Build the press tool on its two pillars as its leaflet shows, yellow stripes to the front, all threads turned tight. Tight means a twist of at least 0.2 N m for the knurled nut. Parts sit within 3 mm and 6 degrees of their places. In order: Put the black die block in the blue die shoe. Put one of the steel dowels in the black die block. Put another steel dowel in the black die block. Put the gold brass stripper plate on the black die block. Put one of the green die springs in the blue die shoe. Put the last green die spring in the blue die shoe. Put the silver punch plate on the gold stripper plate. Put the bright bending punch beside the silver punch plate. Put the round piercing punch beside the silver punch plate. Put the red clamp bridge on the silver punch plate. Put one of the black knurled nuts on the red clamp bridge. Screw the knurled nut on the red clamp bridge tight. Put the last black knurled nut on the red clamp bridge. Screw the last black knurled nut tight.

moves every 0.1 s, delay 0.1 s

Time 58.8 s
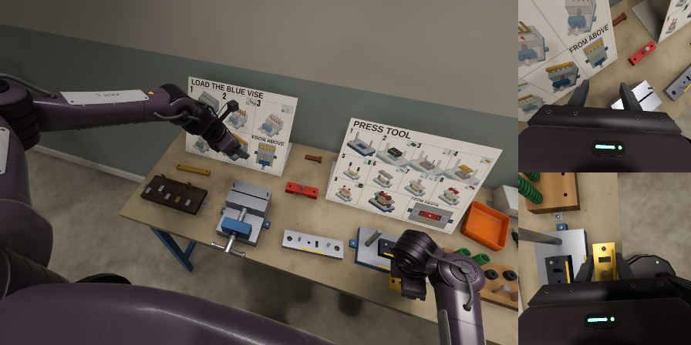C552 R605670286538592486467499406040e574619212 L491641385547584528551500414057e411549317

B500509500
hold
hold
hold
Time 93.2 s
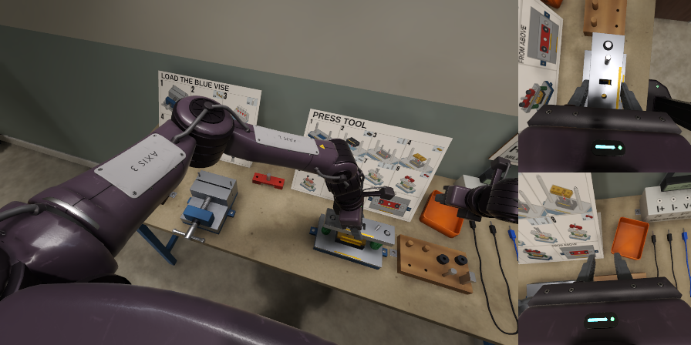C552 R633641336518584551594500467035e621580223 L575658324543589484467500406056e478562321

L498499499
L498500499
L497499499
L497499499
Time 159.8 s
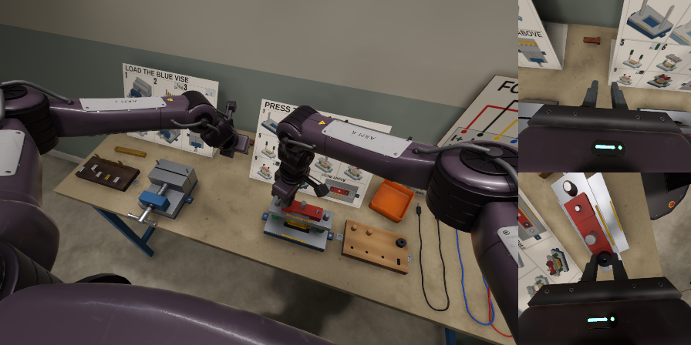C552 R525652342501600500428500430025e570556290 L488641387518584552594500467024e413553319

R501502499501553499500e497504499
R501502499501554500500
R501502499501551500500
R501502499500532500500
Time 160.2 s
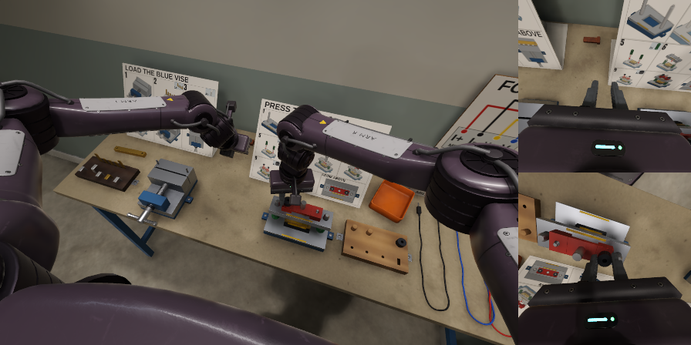C552 R525652342501600500400501506025e570558290 L488641387518584551594500467024e413553319

R501502499500511500500
hold
hold
R501499499500500500500
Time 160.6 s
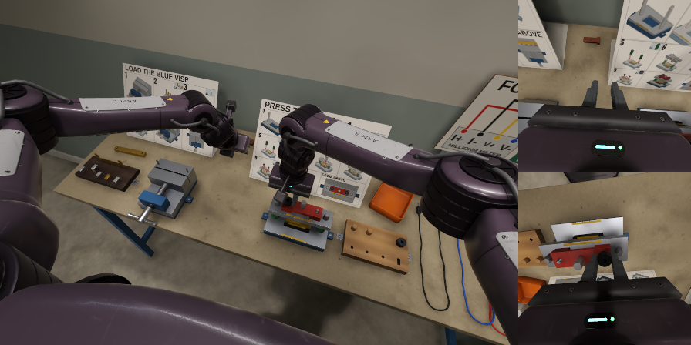C552 R525652342501600499406501534025e570560290 L488641387518584552594500467024e413553319

hold
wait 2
R501499498500500500500
hold
hold
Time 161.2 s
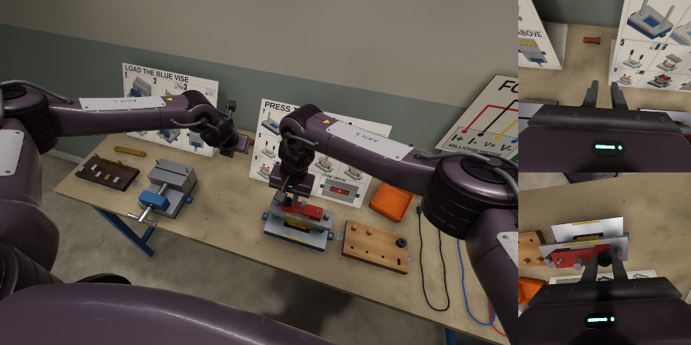C552 R525652342500600499406501535025e571560289 L488641387518584551594500467024e413553318

hold
R501499498500500500510
R501499498500500500508
hold
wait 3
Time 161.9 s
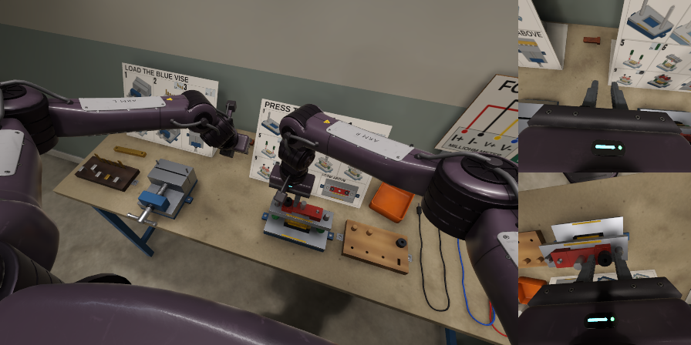C552 R525652342500600499406501535034e571560289 L488641387518584551594500467024e413553318

R500499498500496500500
R500501498501477500500
R500502499501458500500e494488503
R501501499500451500500e490482505
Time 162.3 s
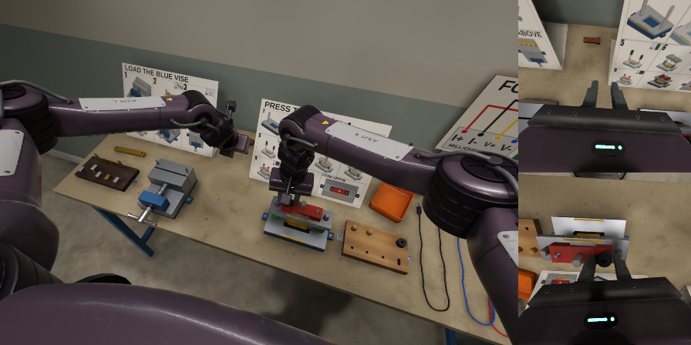C552 R525652342501600500401501511033e570559289 L488641387518584551594500467024e413553318

R501499498500450500500
R500499498500449500500
R501500498499450500500
R501499498499450500500
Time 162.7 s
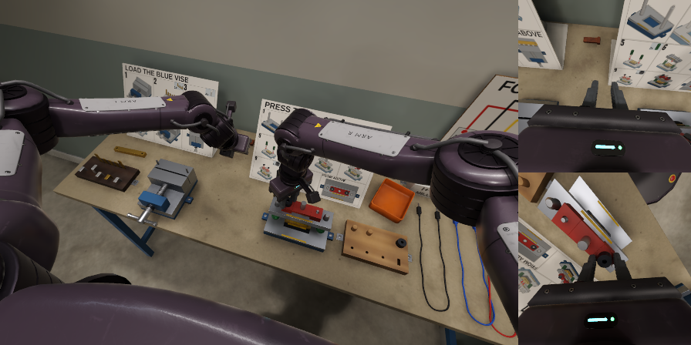C552 R525653342501600500421501438033e569553291 L488641387518584551594500467024e413553318

R500499498500449501500
R500499499500449501500
R501499498500450500500
R501499498500450500500e494496501
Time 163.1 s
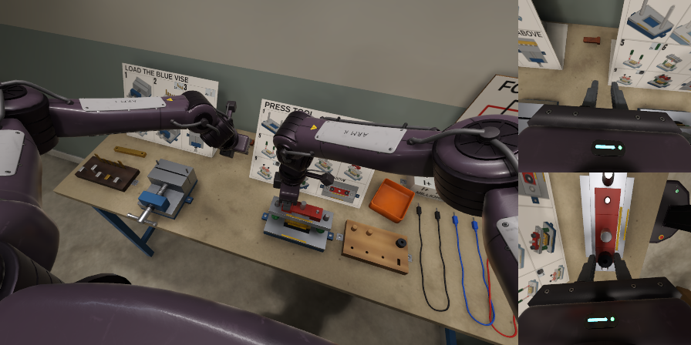C552 R525653342501600499488500401033e567547291 L488641387518584551594500467024e413553318

R501500498500449500500e497503501
R501500498500449500500e498504500
R501499498500450500500e497501501
R501499499500450500500e495499501
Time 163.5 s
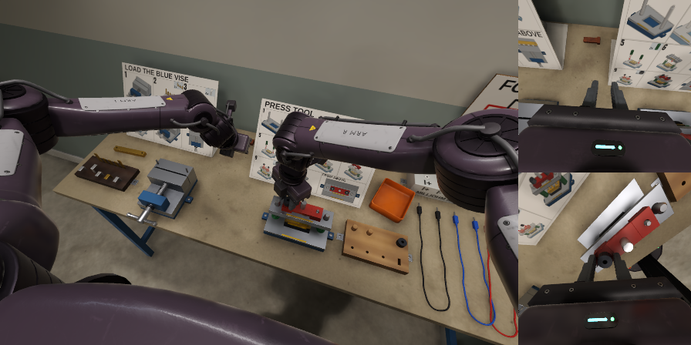C552 R525652342501600500562499421033e566546291 L488640387518584551594500467024e413553318

R500499498499449500500e495502501
R500499498499449500500e498505500 Le504500501
R501499499500450501500e499503501
R502500499500450501500e497500499
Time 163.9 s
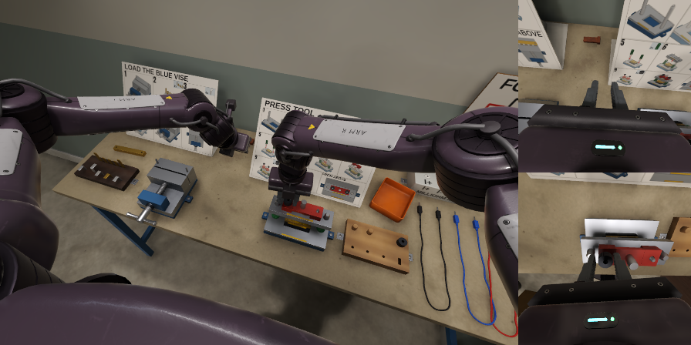C552 R525652342501600499599499488033e566546291 L488640387518584552594500467024e413553318

R501501497500449500500e496501500
R500499498500449500500e497503501
R501499498500450500500e499505499
R501499498499450500500e497505500
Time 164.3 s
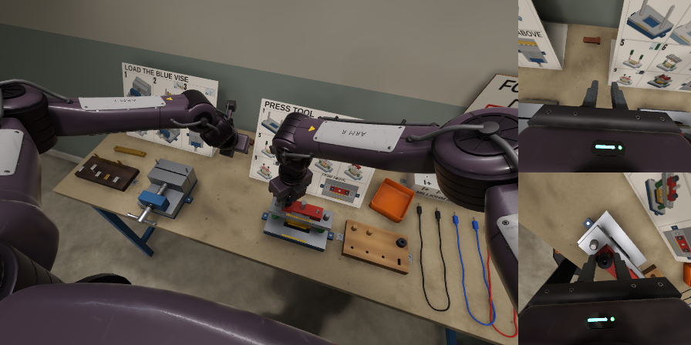C552 R525653342501600500579499562033e566545291 L488640387518584551594500467024e413553318

R501500498499449500500e494501501
R501500498500449501500e497499500
R501499499500450501500e498501500
R501500498500450500500e497503501
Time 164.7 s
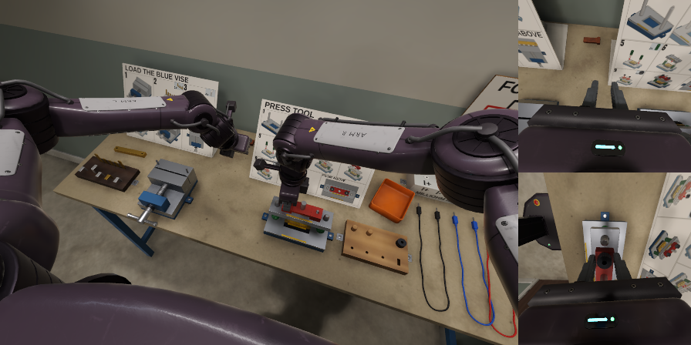C552 R525654342501600500512500599033e566546291 L488641387518584551594500467024e413553318

R500499498500449500500
R500499499499449500500e490493502
R500499499499453500500
R501499498500471500500
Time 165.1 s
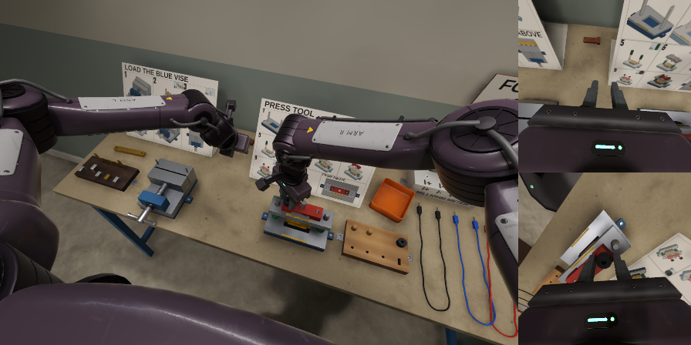C552 R525653342501600499439501580033e564543291 L488640387518584551594500467024e413553318

hold
R502499498500499500500
hold
hold
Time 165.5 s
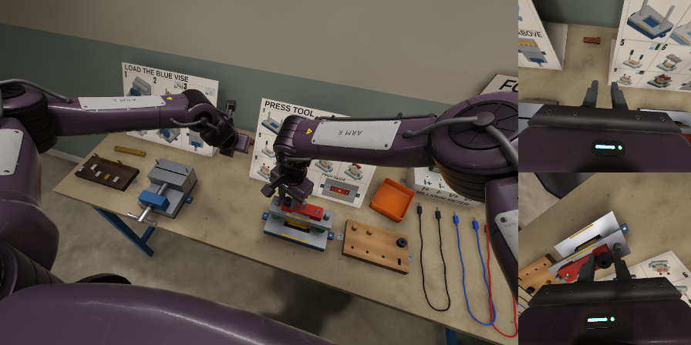C552 R525652342501600500427501568033e563541291 L488640387518584551594500467024e413553318

R500500498500500500467
hold
hold
hold
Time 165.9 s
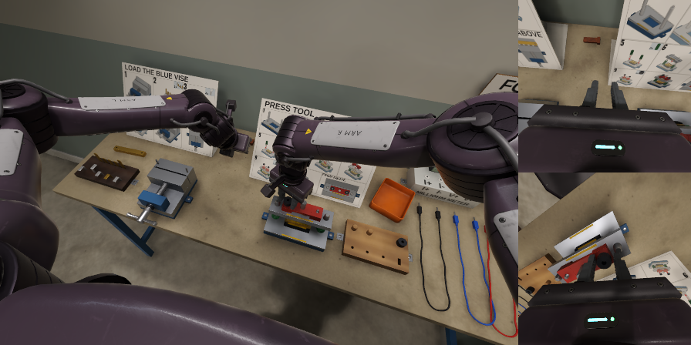C552 R525653342501600499427501568027e563541291 L488640387518584551594500467024e413553318

hold
hold
R501499499500504500500
R500499499500522500500
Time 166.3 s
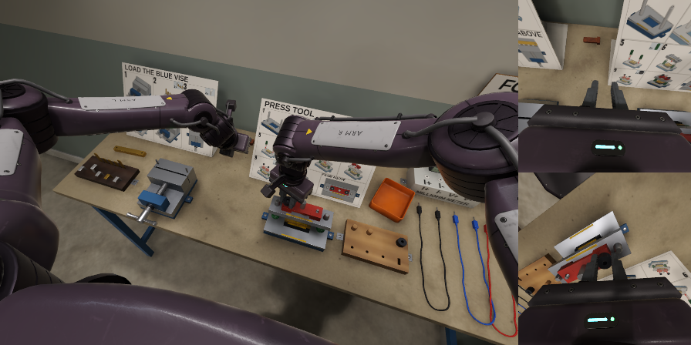C552 R525653342501600500427501568023e563541292 L488640387518584551594500467024e413553319

R500499499500542500500
R500499499500550500500
R500499499501552500500
R501499499501552500500
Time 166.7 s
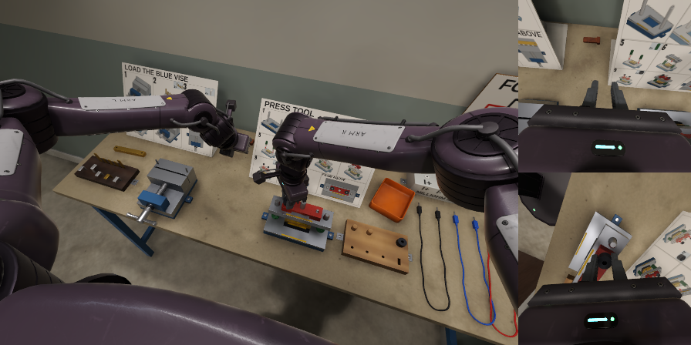C552 R524653342501600500480501598023e565545291 L488640387518584551594500467024e413553319

R501499499501552500500
R500498499501551500500
R500498499501551500500
R500498499501551500500
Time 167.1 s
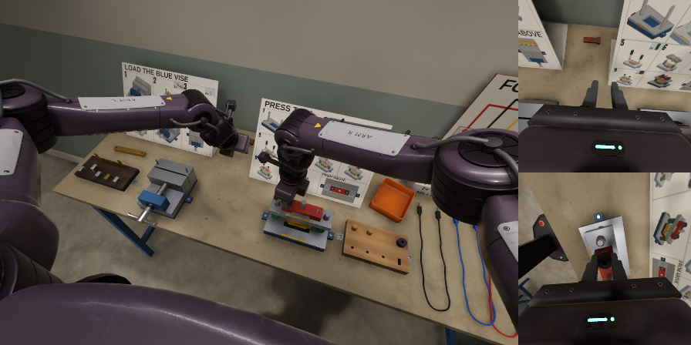C552 R525653342501600499556500583023e568552291 L488640387518584551594500467024e413553318

R500498499501551499500
R500498499501551499500e496506499
R500498499501551500500e496499501
R500498499501551499500e496499500
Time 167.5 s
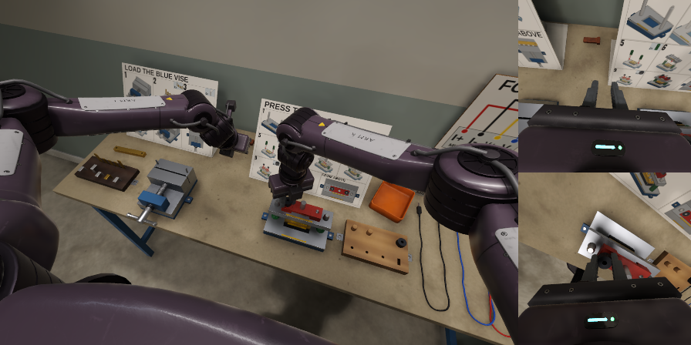C552 R524653342500600499598500518023e569557290 L488641387518584551594500467024e413553318

R500498499501551499500e496501500
R500498499501551499500e494500501
R500498499501551499500e496500500
R500498499501551499500e495500501
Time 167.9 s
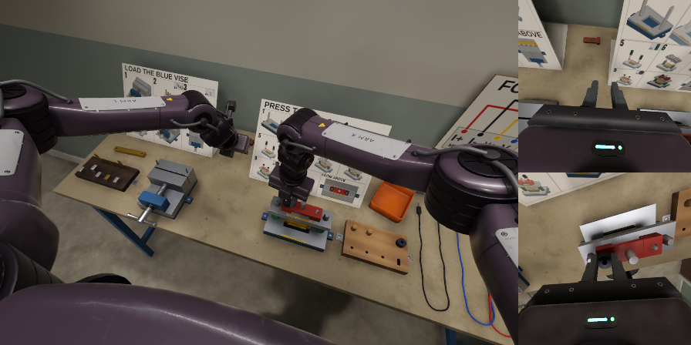C552 R524653342500600500582500443023e569557290 L488641387518584551594500467024e413553318

R500498499500551499500e495500500
R500498499500551499500e494500500
R500498499500551499500e494499500
R500498499500551499500e494499500
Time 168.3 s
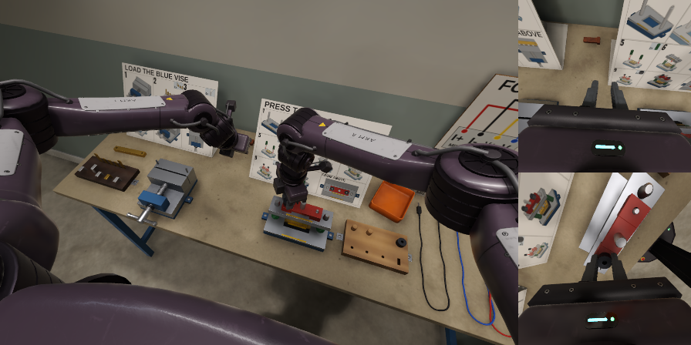C552 R525653342500600500517500401023e570557290 L488641387518584551594500467024e413553319

R500498499500551499500e495500500
R500498499500552499500e495500500
R500498499500552499500e494499500
R500498499500551499500e494501500
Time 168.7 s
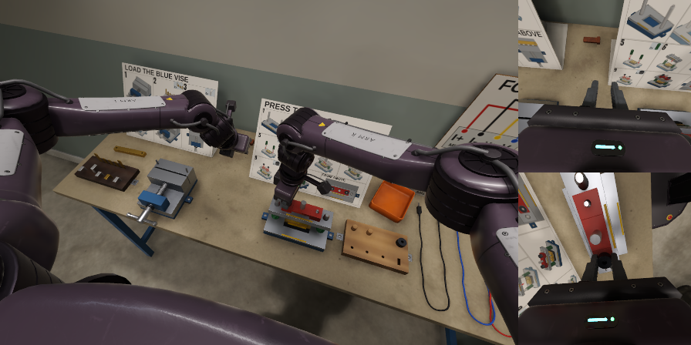C552 R525653342500600499442500419023e570557290 L488641387518584551594500467024e413553319

R500497499501551499500e495500501
R500497499501551499500e495499501
R500497499501551500500e497501501
R500497499501551499500
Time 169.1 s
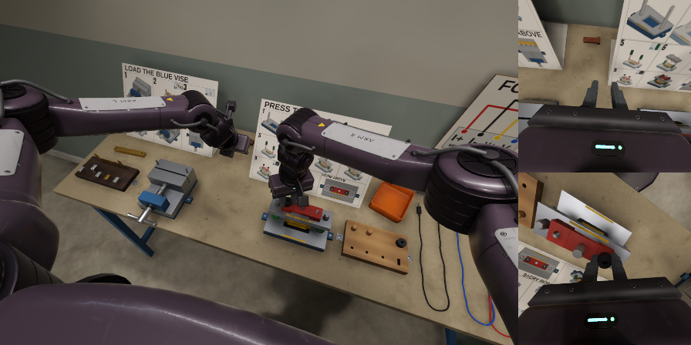C552 R524653342500600499401500484023e569557290 L488641387518584551594500467024e413553318

R500497499501548499500
R500497499501529500500
R500497499501510500500
hold
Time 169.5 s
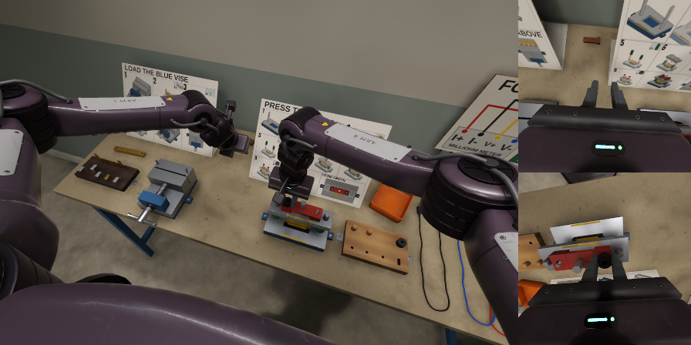C552 R525653342500600499408501539023e570560289 L488641387518584551594500467024e413553318

hold
R501499498500500500500
hold
hold
hold
R501499498500500500510
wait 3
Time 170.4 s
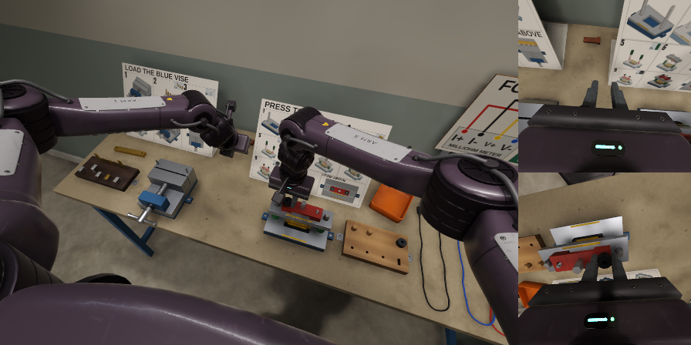C552 R525653342500600499408501540023e570561289 L488641387518584551594500467024e413553318

hold
hold
R500499498500498500500
R500498498501481500500
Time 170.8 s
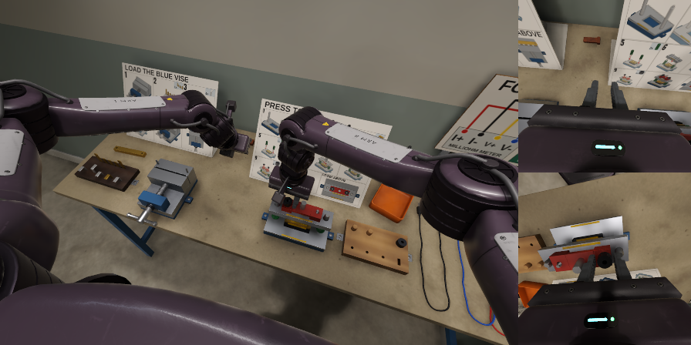C552 R525653342500600499408501539033e570561289 L488641387518584551594500467024e413553318

R500498499501461500500
R501498499500452500500
R501498498499450500500e492487503
R500499498500449500500
